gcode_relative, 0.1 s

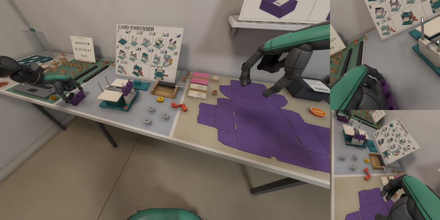R 429 -228 233, 0 0 -100, 87 49 0, 36, tips 15 21 124, 24 72 125, 6 72 125, -10 41 66, -21 39 60. L 636 450 39, -4 -21 -98, -99 16 1, 48, tips 15 -3 124, 16 -88 126, 6 -43 68, -10 -40 60, -21 -40 55. Base. Head 0 32. Camera 198 0 387, 69 0 -72, 0 -100 0

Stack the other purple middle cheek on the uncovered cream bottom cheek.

T2 G91 G1 X0.1 Y0.0 Z3.7 A0.0 B0.0 C0.0 S32.5
